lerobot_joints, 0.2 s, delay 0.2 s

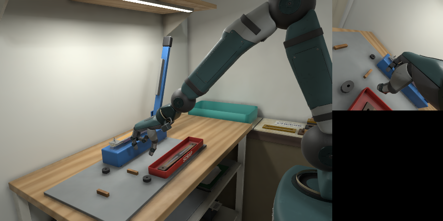R joints -4 13 125 -5 -3, 584 50 93, 19 -2 -98, 98 11 19, 29, tips 15 16 125, 15 76 125, 6 44 74. Torso joints 486. Base. Camera 100 649 435, 52 -81 -26, -85 -53 -4
{"j1.pos": -4.0, "j2.pos": 12.5, "j3.pos": 125.0, "j4.pos": -5.3, "j5.pos": -2.8, "grip.pos": 30, "thumb_x.pos": 14.8, "thumb_y.pos": 15.8, "thumb_z.pos": 124.5, "index_x.pos": 15.2, "index_y.pos": 76.0, "index_z.pos": 125.3, "middle_x.pos": 5.9, "middle_y.pos": 43.8, "middle_z.pos": 73.8, "t1.pos": 486.2, "forward.pos": 0.0, "left.pos": 0.0, "turn_left.pos": 0.0}

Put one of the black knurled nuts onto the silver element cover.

{"j1.pos": -10.2, "j2.pos": 13.3, "j3.pos": 128.2, "j4.pos": 1.0, "j5.pos": -0.3, "grip.pos": 23, "thumb_x.pos": 14.8, "thumb_y.pos": 19.3, "thumb_z.pos": 124.5, "index_x.pos": 15.2, "index_y.pos": 71.6, "index_z.pos": 125.3, "middle_x.pos": 6.0, "middle_y.pos": 43.8, "middle_z.pos": 74.5, "t1.pos": 486.2, "forward.pos": 0.0, "left.pos": 0.0, "turn_left.pos": 0.0}
